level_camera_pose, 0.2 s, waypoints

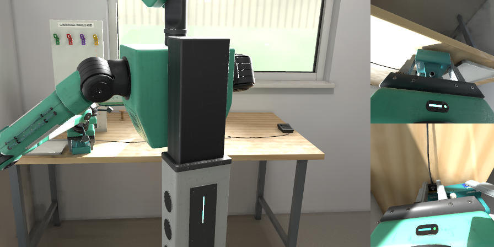R -431 567 1579, 2 100 2, 33 2 -95, 23. L -453 569 1470, -15 90 41, -95 -2 -31, 80. Base. Camera 1375, 1 29 96, 100 -2 0
R392642645502600502533502405023 L387642617485590541405498469080 B500500500

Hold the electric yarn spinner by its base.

R394642645499600501531501405000 L388642618486590542405500469060
